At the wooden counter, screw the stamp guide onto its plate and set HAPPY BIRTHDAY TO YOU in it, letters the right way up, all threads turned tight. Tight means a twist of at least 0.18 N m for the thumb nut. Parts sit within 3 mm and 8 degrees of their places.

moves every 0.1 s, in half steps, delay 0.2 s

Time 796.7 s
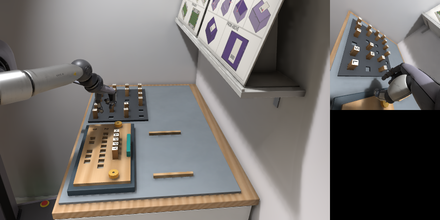C528 R447614471499600500556500583016t513519604i513560605m506536562r491534555e402558388

R462500615502454500500
R462500613502454498500
R460500612502454498500
R460500612502452500500
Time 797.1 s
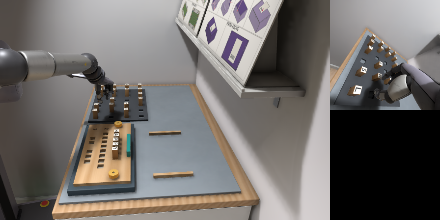C528 R441614490499600500532501595016t513519604i513560605m506536562r491534555e412550403

R462498615500452500500e553510596
R462498615500454500500
R462500613500454500500
R463500609502456500500
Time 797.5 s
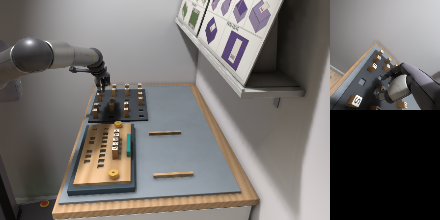C528 R434614512500600499500501600016t513519604i513560605m506536562r491534555e421550420

R465498599502460498500
R471498578502470498500
R479500555500478498500
R488508528500488500500
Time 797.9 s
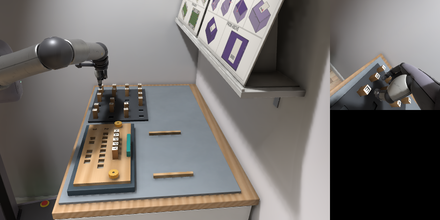C528 R428614529500600500477500597016t513519604i513560605m506536562r491534555e426553436

R493518513
R497538504e507522505
R498552500e509530504
R498552500
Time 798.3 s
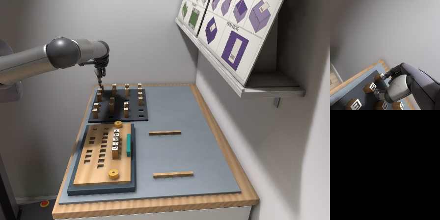C528 R427616533500600500471500596016t513519604i513560605m506536562r491534555e427556440

R500540500
R498524502
hold
hold
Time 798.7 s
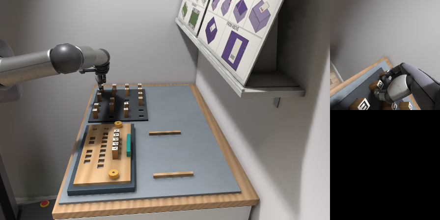C528 R427624533500600500471500596016t513519604i513560605m506536562r491534555e428560441

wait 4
R498498500
hold
hold
hold
Rt500504500i500495500
R500500500
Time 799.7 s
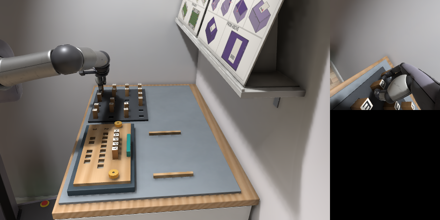C528 R427625533500600500472500596016t513519604i513559605m506536562r491534555e428560441

Rt500504500i500495500
Rt500504500i500495500
Ri500495500
Rt500503500i500494500
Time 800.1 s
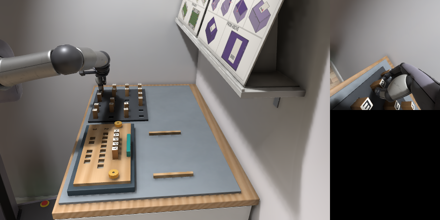C528 R427625533500600500472500596009t513524604i513554606m506536562r491534555e428560441

Rt500499500i500498499
R498496500t500505499i501494498
R498482500t501511497i502489496m500500498r500500498
R498460500t501515495i502487495m500500497
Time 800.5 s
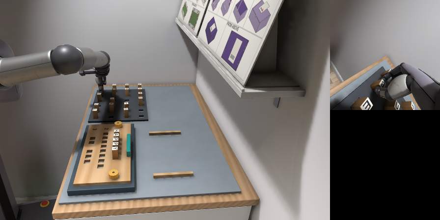C528 R427625533500600500472500596007t513524604i513551605m506536562r491534555e428560441

R500436492500496500500r500500497
R504422478500490500500t501514496m500500497
R511434455500478500500i502487495r500500498
R517458432500468500500m500500497r500500498
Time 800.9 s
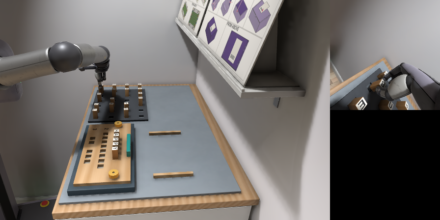C528 R428614531500600500468500595005t513526604i513550605m506536558r491534552e427556438

R523482413500460500500r500500498
R525492401500456500500e498536436
R528496397500454500500m500500497r500501498e495534440
R528498397498452500500e493532444
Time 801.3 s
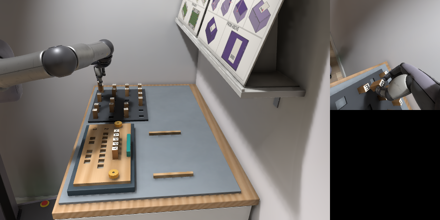C528 R432610516500600500447500585005t513526604i513550605m506536556r491534550e427560428

R528500397498452500500
R526500397498452500500m500501499r500501498
R526500397500452500500
R526498397500452500500
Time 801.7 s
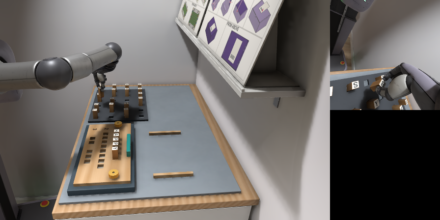C528 R437610498500600500426500567005t512526604i513550605m506537553r491535548e425564419

R528498397500452500500
R528500397498452500500
R528500397498452500500e489510473
R526498397498452500500e490512476
